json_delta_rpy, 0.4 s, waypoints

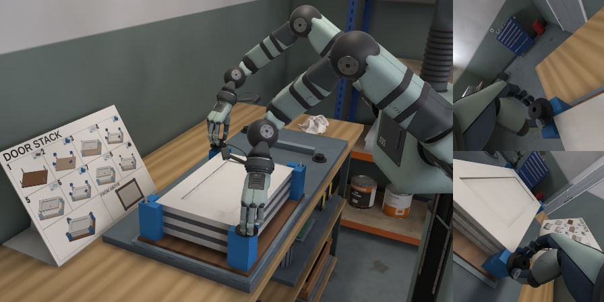R 520 -334 163, 0 -1 -100, 60 80 0, 33, tips 15 15 104, 20 61 105, 6 60 104, -8 36 47. L 484 141 158, 0 0 -100, -22 -97 0, 36, tips 12 -15 104, 20 -63 105, 5 -64 105, -8 -34 55. Base. Camera 614 996 716, -8 -91 -41, -100 7 3

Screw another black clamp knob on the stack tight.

{"right": {"position": {"x": -0.1, "y": -2.0, "z": 0.0}, "rotation": {"roll": -0.3, "pitch": 0.5, "yaw": 28.3}, "grip": 0.33, "thumb": {"thumb_x": -1.7, "thumb_y": 7.6, "thumb_z": -0.6}, "index": {"index_x": -1.0, "index_y": -3.2, "index_z": 0.2}, "middle": {"middle_x": -0.5, "middle_y": -1.4, "middle_z": 0.3}, "ring": {"ring_x": 0.0, "ring_y": -1.9, "ring_z": 7.8}}, "left": {"position": {"x": -0.1, "y": -2.0, "z": 0.0}, "rotation": {"roll": 0.2, "pitch": 0.1, "yaw": 30.1}, "grip": 0.34, "thumb": {"thumb_x": 0.5, "thumb_y": -6.5, "thumb_z": -0.4}, "index": {"index_x": 0.0, "index_y": 5.2, "index_z": -0.5}, "middle": {"middle_x": 0.0, "middle_y": 5.2, "middle_z": 0.0}, "ring": {"ring_x": 0.0, "ring_y": -0.5, "ring_z": -1.2}}}
